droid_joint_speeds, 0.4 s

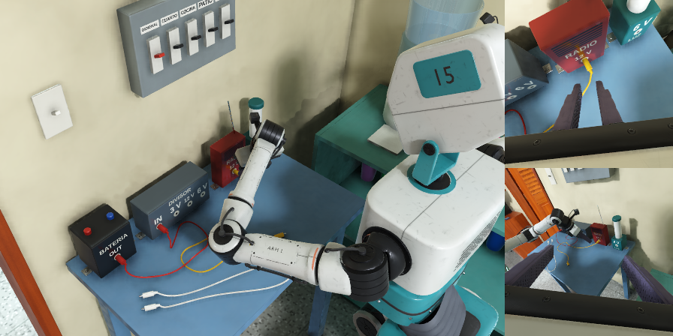R joints -19 71 83 119 -46 89 13, 301 -324 394, 58 71 -39, 60 -70 -39, 128. L joints 73 22 -63 96 -126 94 47, 574 62 96, 44 -11 -89, -26 -96 -1, 27. Torso joints 275. Base. Camera -209 812 1111, 52 -52 -68, -69 -72 1

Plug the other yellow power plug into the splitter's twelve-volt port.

[0.00, 0.00, 0.00, 0.00, 0.00, 0.00, 0.00, 0.00, -0.11, 0.49, 0.19, 0.39, 0.61, -0.21, -1.14, 0.79, 0.000, 0.000, 0.000, 0.000]
